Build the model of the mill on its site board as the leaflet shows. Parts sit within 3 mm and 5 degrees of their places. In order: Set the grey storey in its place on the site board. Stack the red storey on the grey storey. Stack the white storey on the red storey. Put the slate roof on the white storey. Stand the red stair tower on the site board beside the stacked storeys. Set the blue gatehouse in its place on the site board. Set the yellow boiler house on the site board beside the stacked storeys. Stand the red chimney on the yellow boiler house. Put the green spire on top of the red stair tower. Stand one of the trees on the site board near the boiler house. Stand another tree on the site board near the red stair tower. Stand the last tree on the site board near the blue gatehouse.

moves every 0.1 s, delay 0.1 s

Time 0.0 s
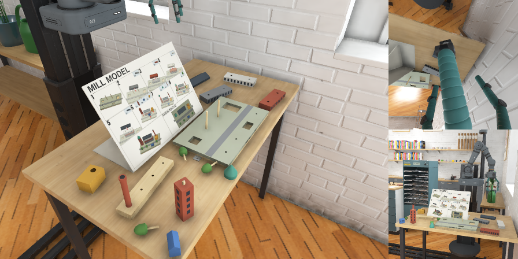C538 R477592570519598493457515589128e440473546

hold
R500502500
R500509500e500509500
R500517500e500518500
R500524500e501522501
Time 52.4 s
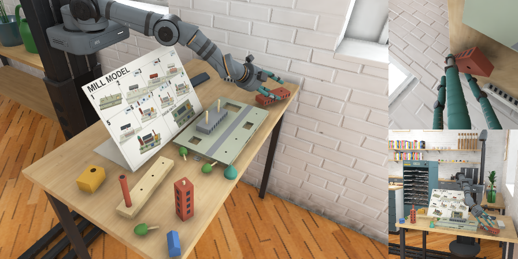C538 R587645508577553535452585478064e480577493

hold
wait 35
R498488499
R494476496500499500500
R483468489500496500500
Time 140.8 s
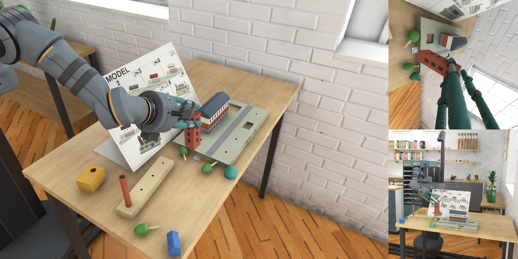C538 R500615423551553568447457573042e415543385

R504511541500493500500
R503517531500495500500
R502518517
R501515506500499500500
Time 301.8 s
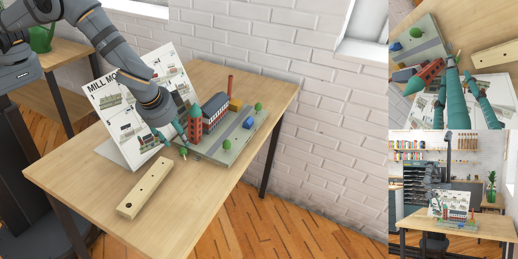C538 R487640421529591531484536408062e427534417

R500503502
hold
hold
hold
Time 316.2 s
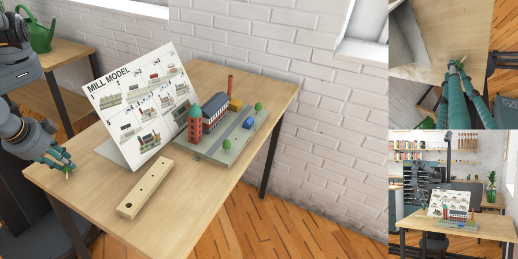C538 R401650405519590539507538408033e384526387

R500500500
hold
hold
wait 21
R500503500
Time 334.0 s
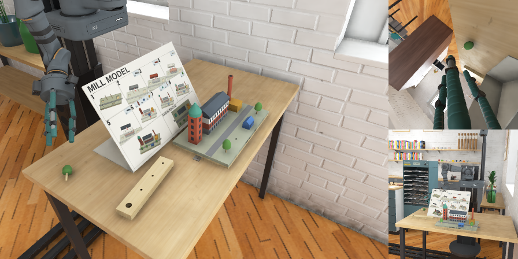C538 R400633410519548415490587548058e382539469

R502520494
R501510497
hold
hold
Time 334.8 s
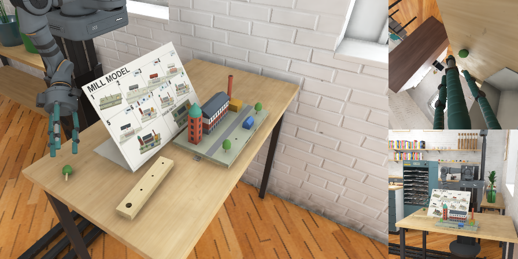C538 R400640408520549415489587548058e382546467

R500522495500495500490
R502522490500498500489
R504518491
R503512495500500501491
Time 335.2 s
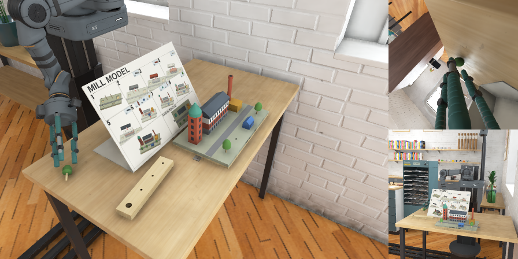C538 R401649405524548416487587547044e381555465

R500506498
R499503500500500500500
hold
hold
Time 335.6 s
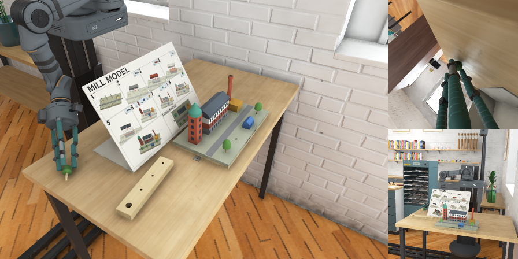C538 R401651405524548416487587547036e381557464

R500500500500500500488
hold
hold
hold
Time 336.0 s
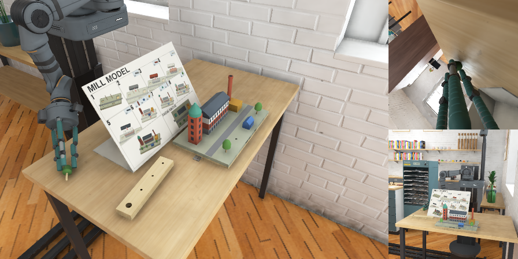C538 R401651405524548416487587547033e381557464

hold
hold
hold
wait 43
R500498500
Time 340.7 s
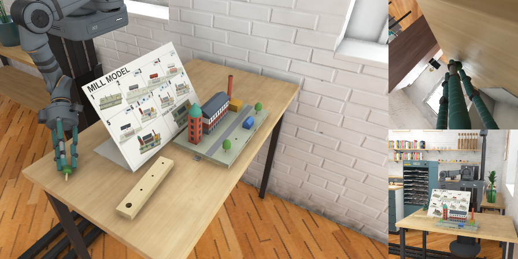C538 R401651405524548416487587547033e381557464

R500491500
R500485500
R500484500
R501487500
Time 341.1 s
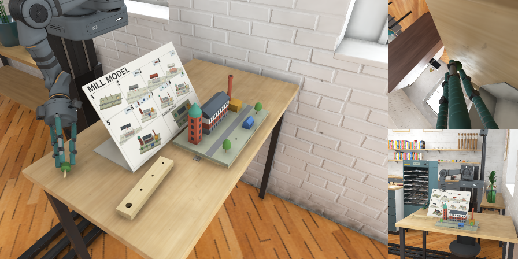C538 R401646405524549416487587547033e381551464

R500493500
hold
R500500500
hold
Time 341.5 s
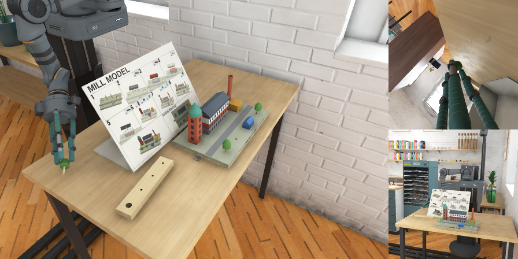C538 R401644405524548416487587547033e381550465

hold
R500500500
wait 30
R501487500
R502473500500500501500
R504460501500499503500
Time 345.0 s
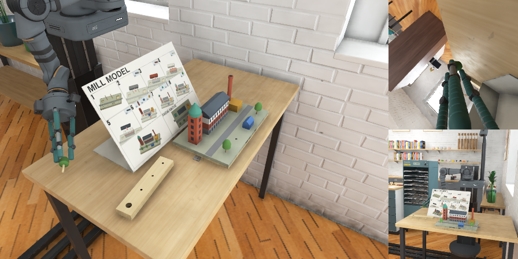C538 R401639405524549416486587547033e382544465

R507452502500497504500
R509448502500497505500
R509448501499497505500
R509447501499497505500
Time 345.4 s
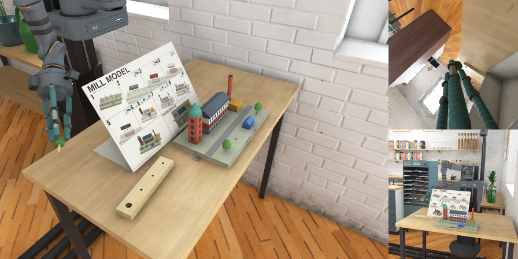C538 R404617406523551417478586546033e389521470

R509447502499497505500
R510447502499496505500
R511448502499496505500
R515454503499495508500
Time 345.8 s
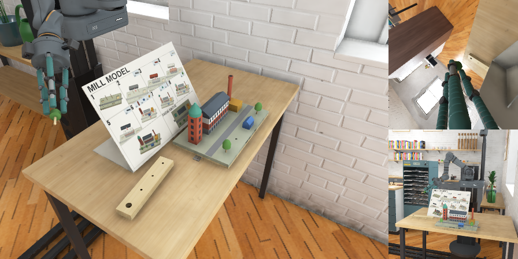C538 R408594407523552418469584544033e399499481

R520463505499493511500
R525478506498492514500
R528491507498491515500
R529497507499490516500
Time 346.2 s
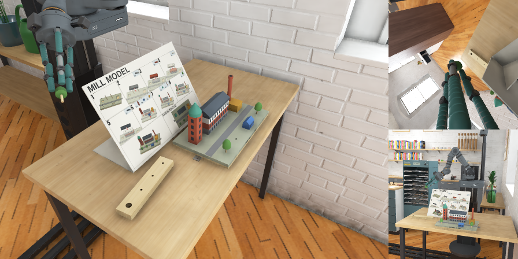C538 R419583410522555419448577538033e411489491

R528499507499490516500
R528499507499490515500
R528500507499490515500
R528501507499490515500
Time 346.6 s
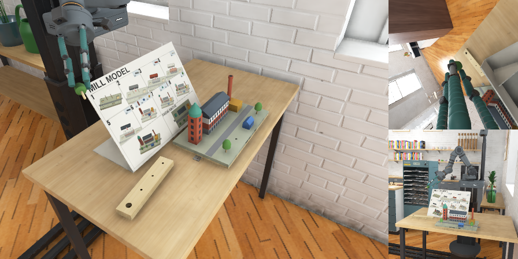C538 R431583413521559422426562527033e420487496

R528502507500490515500
R528504508500490515500
R528505508499489515500
R528507508499489515500
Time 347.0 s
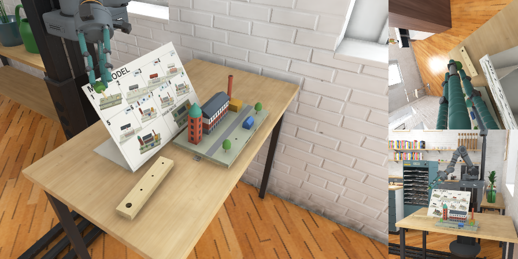C538 R443585416519563425411544514033e428487501

R528507507500489515500
R528507507500488515500
R527506507500488514500
R525506507499489513500
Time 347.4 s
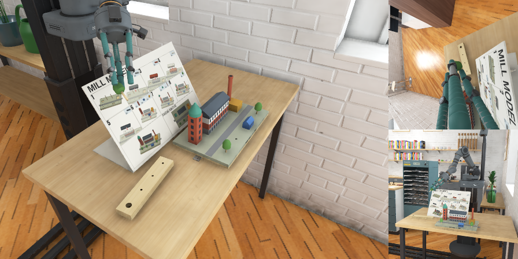C538 R455588419518567428403523497033e436488503

R522505507499491511500
R517504505500493508500
R512503504501495506500
R506501501500497503500
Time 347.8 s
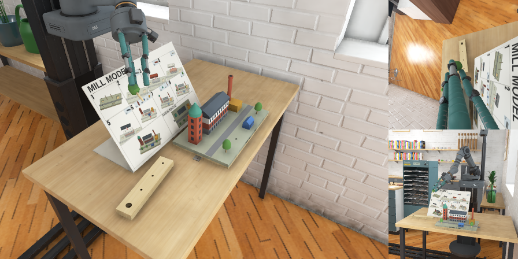C538 R463589422517569430401510486033e440489504

R502500500
hold
hold
hold
hold
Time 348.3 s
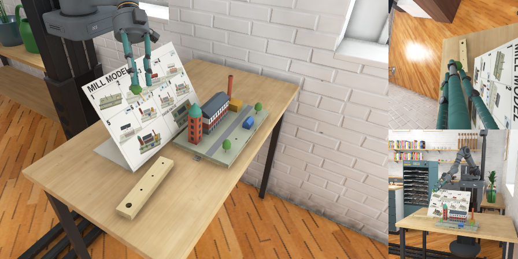C538 R463590422517569430402509485033e441489504

R499500499
hold
hold
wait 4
R507501502500497504500
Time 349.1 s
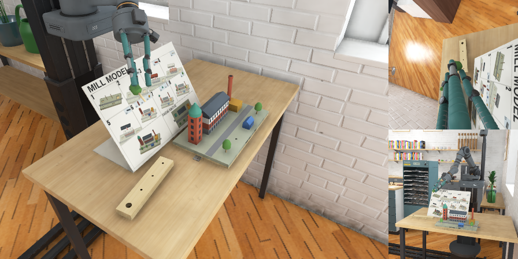C538 R463589421517569430402509485033e441489504

R514503504500494507500
R521505505500491510500
R524506507500489512500
R526506507500488513500
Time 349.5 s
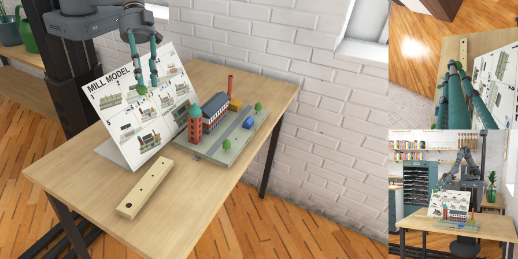C538 R470591423516571432403498475033e446490504

R527506507500487513500
R528507508501487513500
R528507508501487513500
R528506508500486512500
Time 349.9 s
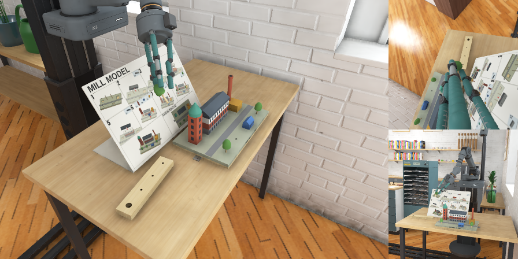C538 R482594427514575435412480457033e453491503

R527506507500486512500
R527506507501486512500
R527507507501486512500
R528507507501486512500
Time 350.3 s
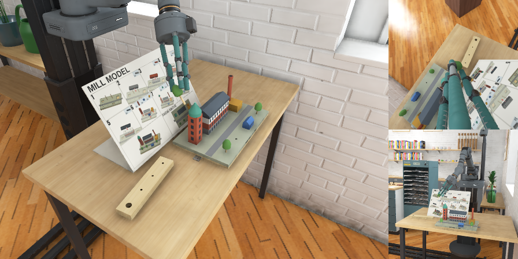C538 R494597430513578438428465440033e460493501

R528508508501486512500
R527512509501486511500
R527515508501485511500
R528519507501485511500
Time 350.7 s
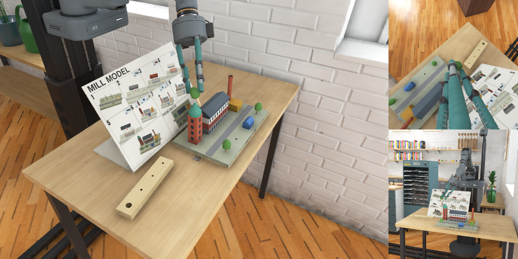C538 R506601433512581442449455427033e468497499

R528522508501485511500
R528526508501485510500
R528528508501485510500
R528530507501485510500
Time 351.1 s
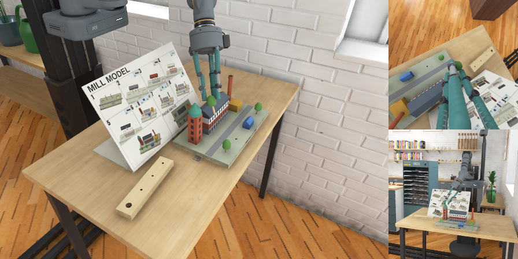C538 R518612437510584446475450417033e478508497

R527531507501485509500
R528531507501484509500
R527530507501484509500
R524531507501486508500
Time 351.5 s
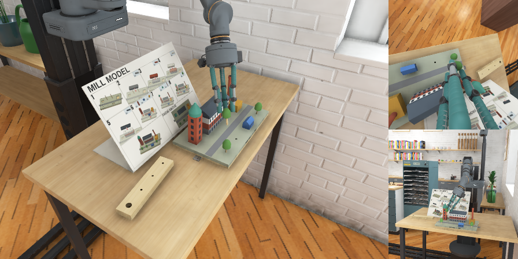C538 R530626440509586450502449414033e486523496

R520531505501489506500
R513526503501492503500
R507518501500496501500
R502509500
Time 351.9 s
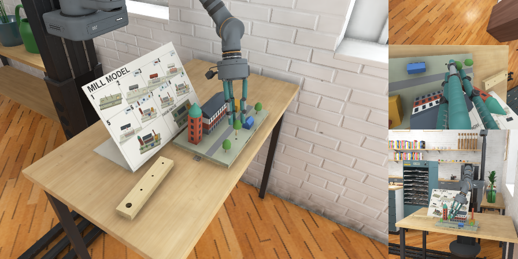C538 R537638442509587452519452415033e490536496

R501503500500499500500
R500500500
hold
hold
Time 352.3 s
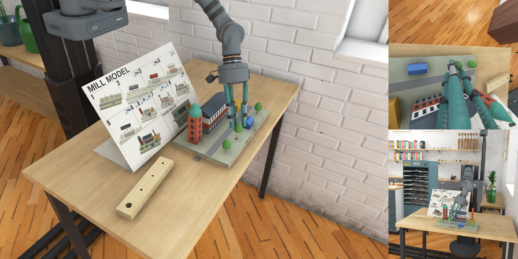C538 R537639442509587452520451415033e490536495

hold
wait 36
R500503503
R500505505
R501504504
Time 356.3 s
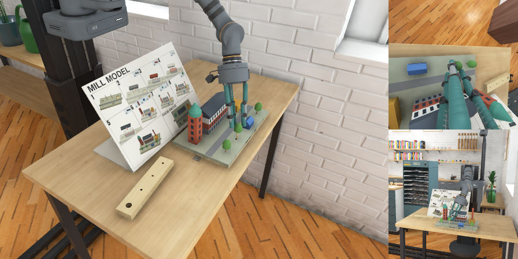C538 R537640442509587452519452415033e490537496

hold
R500500500
hold
hold
hold
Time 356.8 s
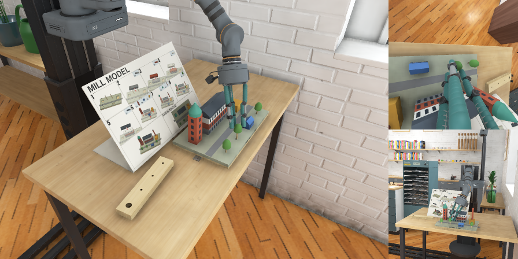C538 R537641443509587452520451415033e490537496

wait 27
R500502500
R500504501
R500505501
R500504500
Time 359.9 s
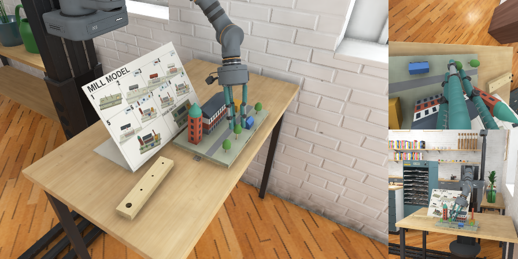C538 R537642443509587452520451415033e490538496

hold
hold
hold
hold
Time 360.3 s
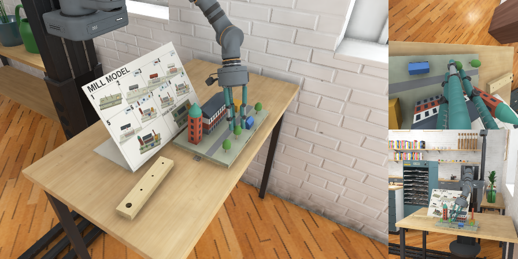C538 R537643443509587452520451415033e490539496

hold
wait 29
R500503500
R500505500
R500505500
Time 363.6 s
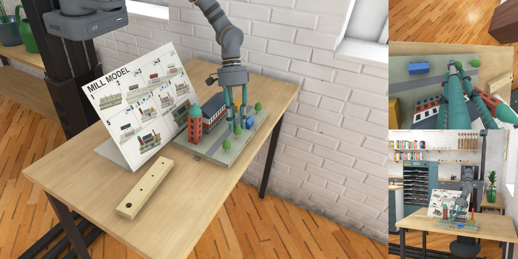C538 R537643443509587452520451415033e490540496

R500503499
R500502499
hold
R500501500
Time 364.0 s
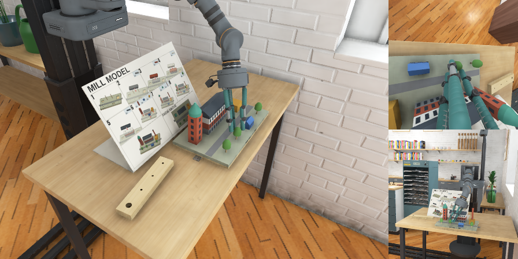C538 R537644443509587452520451415033e491541496

hold
hold
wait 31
R500499500500500500511
R500498500
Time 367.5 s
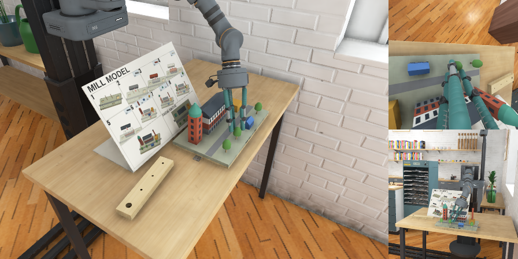C538 R537644443509587452520451415033e491540496

R500498499
hold
hold
hold
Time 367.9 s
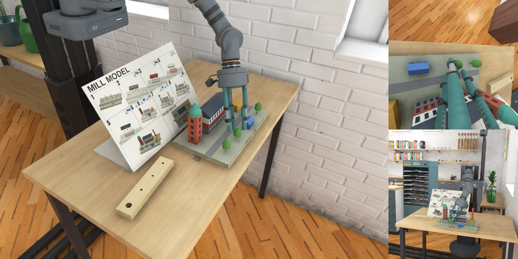C538 R537644443509587452520451415044e490540496

hold
hold
R501499501
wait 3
R500501498
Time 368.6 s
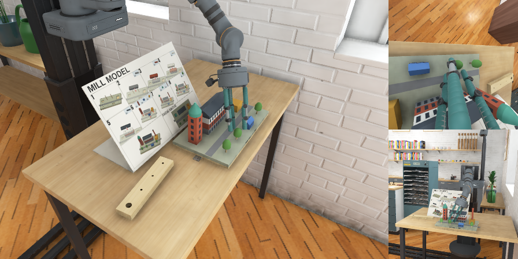C538 R538644443509587452520451415044e491540496

R501501496500500500488
R501501496
hold
R499501500
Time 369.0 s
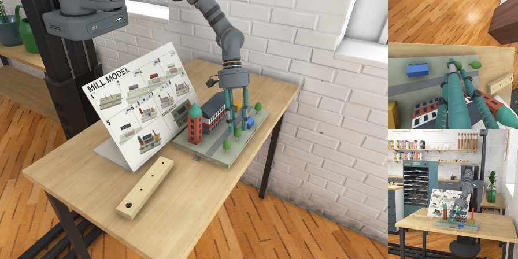C538 R538644442509587452520451415034e490541496

hold
R500501502
R499501503
R499501504
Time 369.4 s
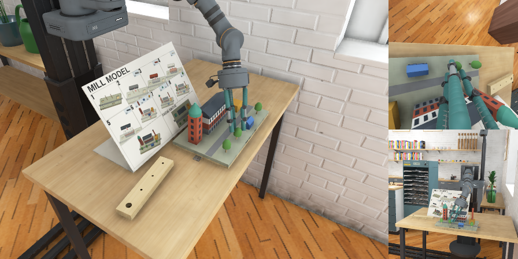C538 R538644443509587452519451415034e490540496

hold
R500501501
R500501501501500500510
R500500501
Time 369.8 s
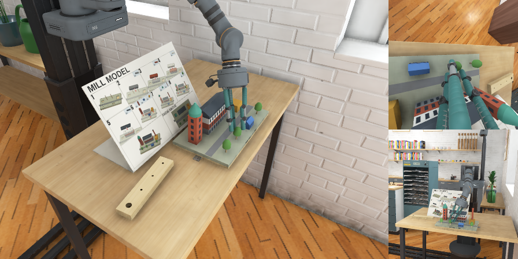C538 R537644443509587452519451415034e491540496

R500499500
hold
hold
hold
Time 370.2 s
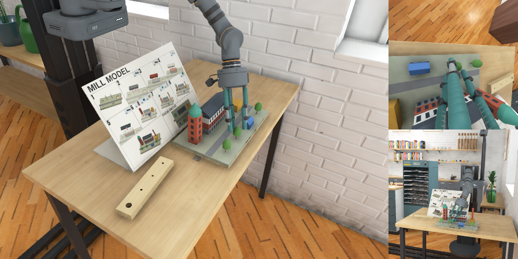C538 R537644443509588453520452415044e490540496

hold
hold
hold
hold
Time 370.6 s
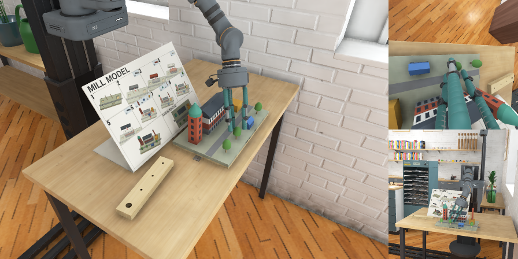C538 R537644443509588453519452415044e490540496

hold
hold
hold
hold
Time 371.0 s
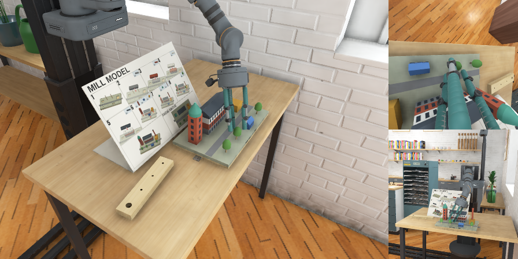C538 R537644443509588453519452415044e490540496

hold
hold
hold
R499489507
R498476513500500500537
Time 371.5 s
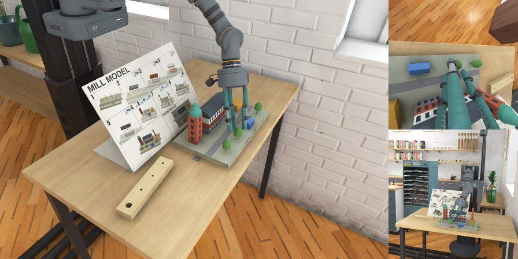C538 R537643443509588453519452415044e490537497

R498462513
R498454508
R498452504
R499456501
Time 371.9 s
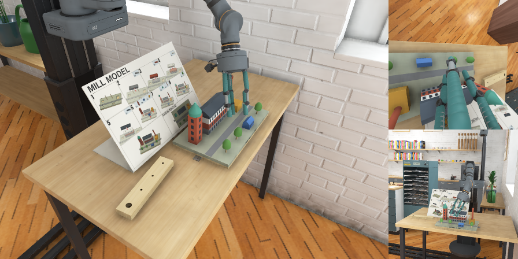C538 R537626448510587452519451415059e487521500

R499467500
R500478500
R500490500
hold
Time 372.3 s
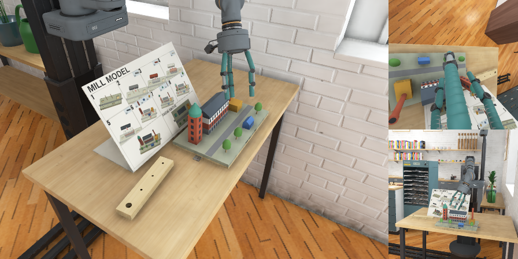C538 R536613448510587453519452415081e485515501

R500500500
hold
hold
hold
R500505496500499496500
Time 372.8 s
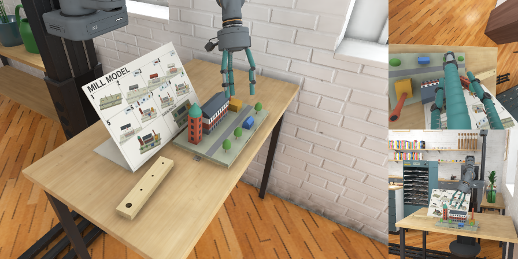C538 R536613448509588453519452415081e485515501

R499510492500498492477
R497513490501498488500
R498512491503497486500
R498510493505496488500e490496488
